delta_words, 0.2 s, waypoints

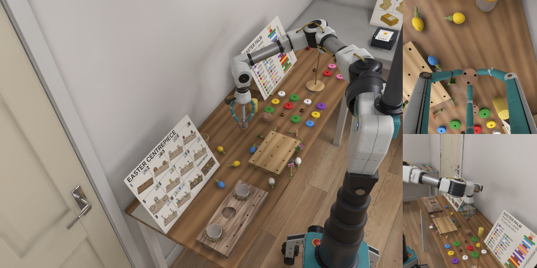R 75 1305 1369, 0 100 0, 2 0 100, 42, tips 0 -28 199, 24 14 199, -24 14 199. Base. Camera 1388, -7 70 71, 100 10 0

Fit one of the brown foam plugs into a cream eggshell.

R left 19 up 8 near 70 cw 6 close 15t500503499i497498499m503498499 B500500500
